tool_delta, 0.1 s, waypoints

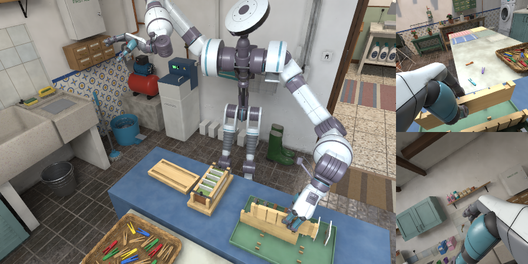R -438 356 1216, -85 30 -44, -53 -39 75, 119, tips 21 -14 152, 30 130 154, 6 130 155. L 303 835 565, -30 94 15, 44 0 90, 10, tips 21 -42 153, 29 -72 155, 6 -73 154. Base. Camera 1024, -3 58 81, 100 5 0

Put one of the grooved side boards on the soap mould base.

R500501500500500500500 L550517516502502498490t502478492i500516494m500507497 B500500500
